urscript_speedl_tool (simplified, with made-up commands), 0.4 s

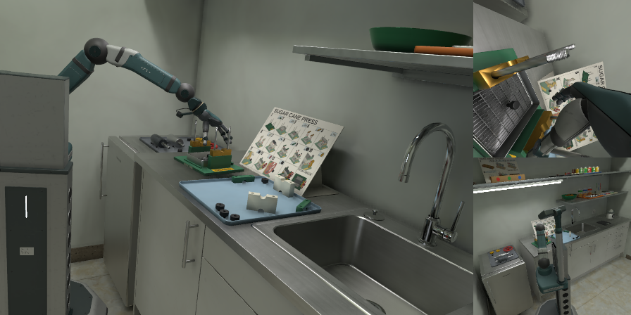R -39 346 1561, 33 87 -38, 77 -2 64, 96, tips 16 -13 123, 21 105 124, 4 106 125. Base. Camera 1371, 3 25 97, 99 -12 0

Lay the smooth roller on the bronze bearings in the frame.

speedl(in_tool([0.008, 0.058, -0.214, 0.04, 0.43, 0.32]), a=5)
rq_move(0)
set_thumb([0.000, 0.000, 0.000])
set_index([0.000, 0.000, 0.000])
set_middle([0.000, 0.000, 0.000])
set_base([0.000, 0.000, 0.000])
